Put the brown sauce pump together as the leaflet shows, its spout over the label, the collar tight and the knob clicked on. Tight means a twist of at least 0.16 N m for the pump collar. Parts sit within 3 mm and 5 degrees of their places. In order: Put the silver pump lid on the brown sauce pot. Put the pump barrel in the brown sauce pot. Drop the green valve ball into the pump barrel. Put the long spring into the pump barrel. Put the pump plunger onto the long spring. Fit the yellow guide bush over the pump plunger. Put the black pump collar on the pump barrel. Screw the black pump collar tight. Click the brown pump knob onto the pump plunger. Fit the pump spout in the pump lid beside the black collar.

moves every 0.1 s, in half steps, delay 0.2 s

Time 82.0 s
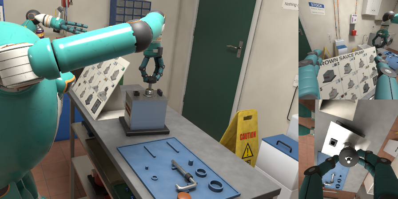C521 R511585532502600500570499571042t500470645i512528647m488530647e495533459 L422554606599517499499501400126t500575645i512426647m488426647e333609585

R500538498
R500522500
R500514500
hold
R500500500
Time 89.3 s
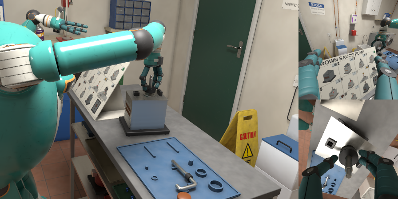C521 R511593532500600500554500584051t500465646i512534647m488534647e496538459 L422554606599517499499501400126t500575645i512426647m488426647e333609585

hold
hold
Rt500504500i500495500m500495500
Rt500505500
Rt500505500i500495500m500495500
Rt500501500i500494500m500494500
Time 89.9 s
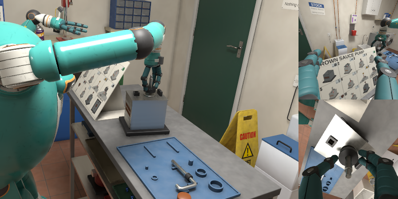C521 R511593532500600500552500586048t500467646i512532647m488532647e496538459 L422554606599517499499501400126t500575645i512426647m488426647e333609585

Ri500494500m500499500
Rt500504499i500498499m500497499
Rt500509498i500496498m500495498
Rt500513497i500493498m500492498
R500500500500504500500i500492498m500491498
R502500500500526500500t500512497
R500500500500554500500i500492498
R500500500500582498500
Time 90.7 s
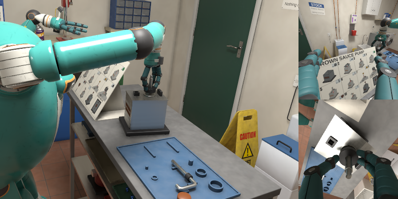C521 R511593532500600500559500581041t500470645i512528646m488529647e496538459 L421554606599517499499501400126t500575645i512426647m488426647e333609585

R500500500500604498500
R500500500500612500500
R500500500500614500500
R500500500500616500500
R498500500500616498500e494484503
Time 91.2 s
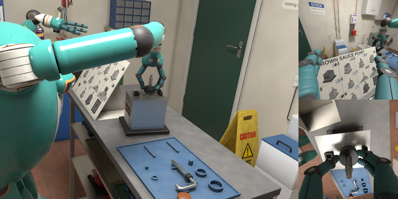C521 R511593532500600500600500502041t500470645i512528646m488529647e496536459 L422554606599517499499501400126t500575645i512426647m488426647e333609585

R498500500500614498500
R498500502500614500500
R500500502500614500500
R500500502500616500500
R498500502500616500500
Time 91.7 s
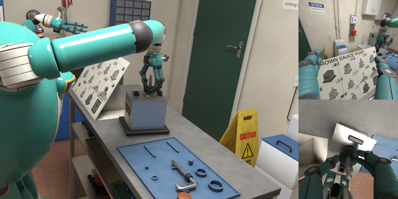C521 R511593532500600500550500413041t500471645i512528646m488530647e494533459 L422554606599517499499501400126t500575645i512426647m488426647e333609585

R498500502500616498500
R498500502500614498500e491480505
R498500502500614500500
R498500502500614500500
R500502502500614500500
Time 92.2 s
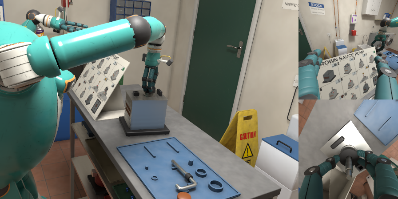C521 R512593532500600500447500415041t500471645i512528646m488530647e493529460 L422554605599517499499501400126t500575645i512426647m488426647e333609585

R500500504500614498500
R498500504500616498500
R498500502500616498500
R500502502500614500500
R500502502500614500500e489478507
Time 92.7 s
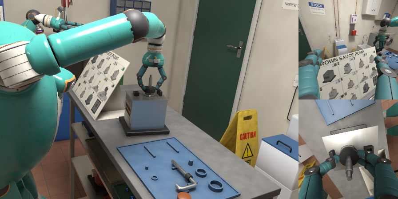C521 R512593532500600500400500506041t500471645i512528646m488530647e491526461 L421554605599517499499501400126t500575645i512426647m488426647e333609585

R500500502500614498500
R500500502500614498500
R502500502500612498500
R502500502500594498500
R502500502500570498500
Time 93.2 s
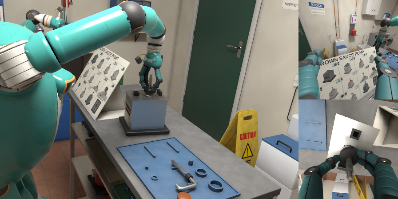C521 R511594532500600500456500590041t500471645i512528646m488530647e488520462 L421554606599517499499501400126t500575645i512426647m488426647e333609585

R502500502500538500500
R502500502500514500500
hold
hold
R502500500500494500500t500508499i500493499m500492499
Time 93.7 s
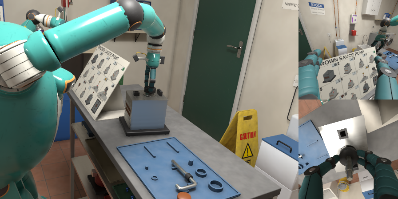C521 R511594532500600500489500599041t500471645i512528646m488530647e487519463 L421554606599517499499501400126t500575645i512426647m488426647e333609585

R502500500500486500500t500503500i500498500m500497500
R502500500500466500500t500499500i500501500m500501500
R502500500500444500500t500499500i500502500m500503500
R502500502500416500500t500497500i500504500m500504500
R502500502500396500500m500504500
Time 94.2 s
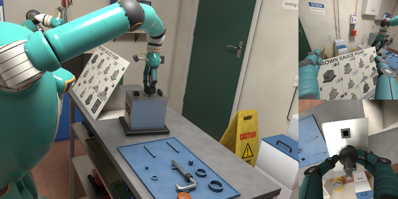C521 R511594532500600500466500594045t500468646i512530647m488531647e488520463 L421554606599517499499501400126t500575645i512426647m488426647e333609585

R500500500500388502500m500502500
R500500500500386502500i500502500
R500502502500386502500t500499500
R500500502500386500500
R498500502500388500500t500499500i500501500
